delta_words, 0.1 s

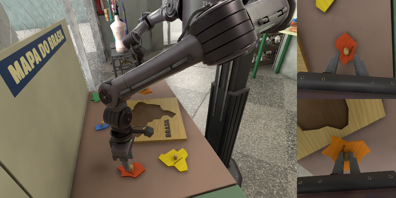R -73 478 882, 1 100 0, -93 0 38, 12. L -115 503 380, 0 100 0, -16 0 -99, 36. Base. Camera 1382, -5 54 84, 100 9 0

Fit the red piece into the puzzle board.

R left 3 near 23 ccw 11 close 12 L right 3 down 1 tipaway 0 B500500500
